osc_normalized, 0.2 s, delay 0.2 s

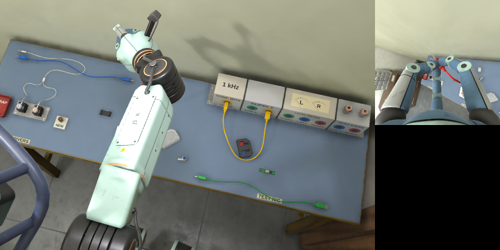R 493 188 441, 55 64 -53, -10 -57 -81, 1, tips 0 -3 144, 11 4 146, -10 4 146. Base. Camera 35 -135 1323, 31 11 -94, 34 -94 1

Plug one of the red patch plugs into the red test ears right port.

[0.078, -0.267, 0.082, -0.020, -0.045, -0.130, 0.67, 0.000, 0.000, 0.000, 0.003, 0.001, 0.006, -0.003, 0.000, 0.006, 0.000, 0.000, 0.000]
